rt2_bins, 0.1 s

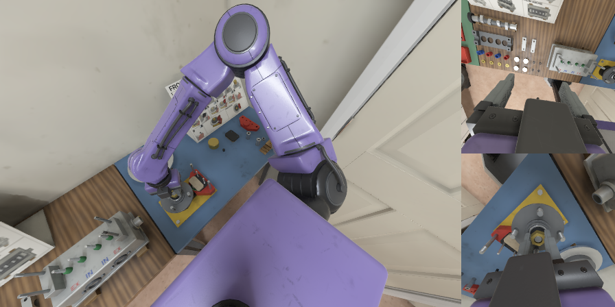R 380 -44 117, 0 0 -100, 50 86 0, 26. L 420 429 379, 0 0 -100, 0 -100 0, 94. Base. Head -46 56. Camera 99 -51 659, 39 -40 -83, -72 -70 0

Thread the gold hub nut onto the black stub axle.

0 128 128 128 128 128 87 205 128 128 128 128 128 128 0 128 128 128 128 128
